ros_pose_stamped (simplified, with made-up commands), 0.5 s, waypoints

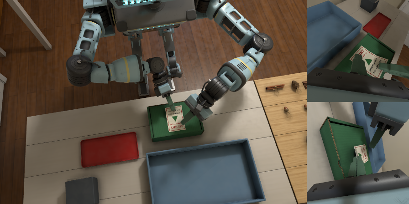R 543 12 111, 78 25 -57, 60 -1 80, 0. L 622 46 129, 32 -63 -70, -89 -46 0, 0. Base. Camera 888 -96 1104, -36 2 -93, 17 99 -4
right_pose: {position: {x: 0.5429, y: 0.0115, z: 0.1107}, orientation: {x: 0.591, y: 0.662, z: 0.397, w: 0.234}}
right_gripper: {position: 0.0002}
left_pose: {position: {x: 0.6218, y: 0.0464, z: 0.1285}, orientation: {x: 0.788, y: -0.481, z: 0.328, w: 0.202}}
left_gripper: {position: 0.0000}
base: {forward: 0.0000, left: 0.0000, turn_left: 0.000}

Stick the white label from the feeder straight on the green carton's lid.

right_pose: {position: {x: 0.5393, y: 0.0114, z: 0.0985}, orientation: {x: 0.584, y: 0.658, z: 0.408, w: 0.245}}
right_gripper: {position: 0.0003}
left_pose: {position: {x: 0.6299, y: 0.0161, z: 0.0914}, orientation: {x: 0.787, y: -0.482, z: 0.330, w: 0.199}}
base: {forward: 0.0001, left: 0.0000, turn_left: 0.000}
